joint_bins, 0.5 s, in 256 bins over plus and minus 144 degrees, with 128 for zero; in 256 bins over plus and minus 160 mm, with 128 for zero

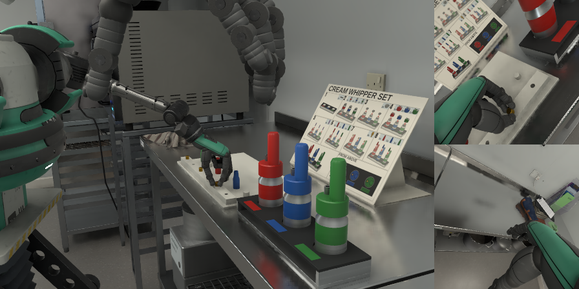R joints 121 96 -74 121 -91 101 -146, 339 -404 397, -1 0 -100, 98 -19 -1, 96, tips 15 -12 123, 21 106 124, 4 106 125, -13 107 122, -28 104 102. L joints 96 99 -117 117 60 -35 30, 400 412 39, 0 0 -100, -100 5 0, 6, tips 15 -35 125, 24 -55 126, 7 -56 126, -10 -41 66, -21 -39 60. Torso joints 346. Base. Camera 351 -692 426, 5 97 -25, 100 -6 -3

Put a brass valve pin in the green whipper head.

128 128 128 128 128 128 128 255 128 128 128 128 128 128 128 128 128 128 128 128 128 128 128 129 130 132 130 132 124 125 0 129 120 125 127 132 126 127 132 126 128 128 124 129 128 124 128 128 128 128
